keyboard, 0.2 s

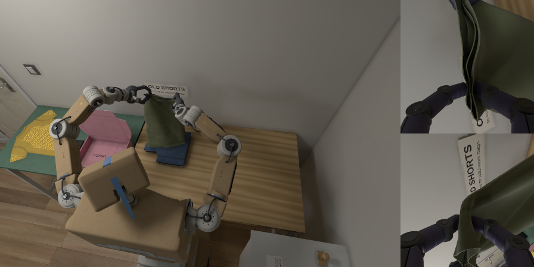R -183 862 874, -32 41 86, -26 83 -49, 2, tips 0 -12 144, 0 6 143. L -316 837 903, 62 53 57, -26 83 -49, 1, tips 0 13 144, 0 -5 142. Base. Camera 2144, -4 80 60, 100 5 0

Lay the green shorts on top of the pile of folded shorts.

R> a2 r4 s15 k1 x2 L> a2 r4 s14 x1
